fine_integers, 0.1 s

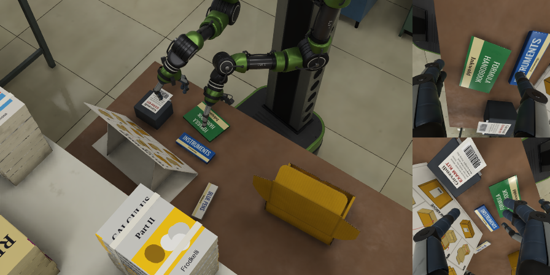R 565 -92 200, -1 0 -100, -94 33 1, 78, tips 0 -48 146, 12 47 147, -12 47 147. L 463 37 104, 0 1 -100, 98 22 0, 126, tips 0 72 146, 12 -72 147, -12 -72 147. Base. Camera 1217 864 1730, -34 -40 -85, -73 68 -3
56481,-9224,20029,18126,-25558,-25,7753,0,-4783,14557,1151,4687,14657,-1151,4674,14683,46328,3708,10364,-19637,-24442,-38,12610,0,7182,14609,1152,-7191,14714,-1152,-7157,14727,0,0,0

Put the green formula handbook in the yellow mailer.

56483,-9248,20024,18125,-25560,-31,7804,0,-4808,14557,1151,4722,14657,-1152,4711,14683,47527,820,8998,-21865,-22619,40,12610,0,7503,14571,1152,-7437,14690,-1152,-7418,14702,-2,-1,-1
